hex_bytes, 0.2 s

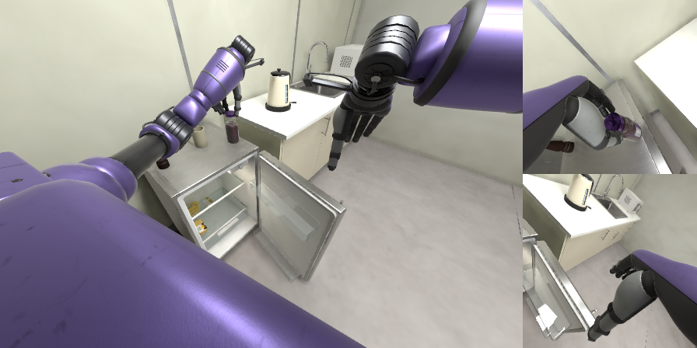R 274 348 530, 0 100 0, 47 0 88, 168, tips 26 -18 216, 37 182 218, 7 183 219, -22 184 213, -49 181 180. L -187 400 1018, -1 100 -1, 79 0 -61, 60, tips 26 -34 218, 37 -120 219, 7 -120 220, -21 -114 213, -48 -118 191. Camera 1509, 0 66 75, 100 1 0

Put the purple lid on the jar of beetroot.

8008008008008008000008008008008008008008008008008008008008008008008187FB7FA8017ED7ECBA9800800800800800800800800800800800800800800800
